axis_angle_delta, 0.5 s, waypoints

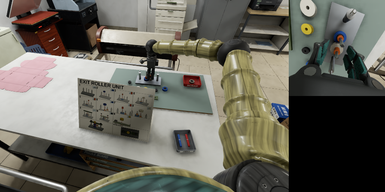R 889 -432 73, 0 0 -100, 85 -53 0, 54. Base. Head -24 46. Camera 124 -34 724, 64 -28 -72, -41 -91 0

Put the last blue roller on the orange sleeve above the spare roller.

position: 0.1 0.0 2.2; gripper: 5.5
base: 0.0 0.0 0.0
head: 0.1 0.0
